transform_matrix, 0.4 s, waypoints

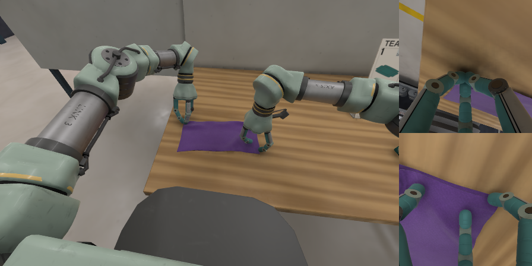R 489 -120 815, 1 0 -100, -99 13 -1, 62, tips 0 -71 147, 39 22 146, 1 0 140. L 562 143 818, -41 0 -91, 79 -50 -35, 0, tips 0 5 147, 5 -3 148, -9 -6 147. Base. Head 9 49. Camera 104 11 1277, 65 10 -75, 15 -99 0
right matrix: -0.135 -0.991 0.006 0.489 -0.991 0.135 -0.004 -0.120 0.003 -0.006 -1.000 0.815; gripper: 0.062; thumb: 0.000 -0.071 0.147; index: 0.039 0.022 0.146; middle: 0.001 0.000 0.140
left matrix: 0.456 0.789 -0.410 0.562 0.865 -0.502 -0.004 0.143 -0.209 -0.353 -0.912 0.818; gripper: 0.000; thumb: 0.000 0.005 0.147; index: 0.005 -0.003 0.148; middle: -0.009 -0.006 0.147
base: 0.000 0.000 0.000
head: 0.149 0.849

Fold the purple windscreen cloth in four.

right matrix: -0.132 -0.991 -0.003 0.488 -0.991 0.132 -0.003 -0.121 0.003 0.003 -1.000 0.814; index: 0.039 0.022 0.147
left matrix: 0.457 0.788 -0.414 0.568 0.864 -0.503 -0.003 0.142 -0.210 -0.356 -0.910 0.818; gripper: 0.024; thumb: 0.000 -0.015 0.134; index: -0.022 0.012 0.126; middle: 0.017 0.010 0.127
head: 0.152 0.850
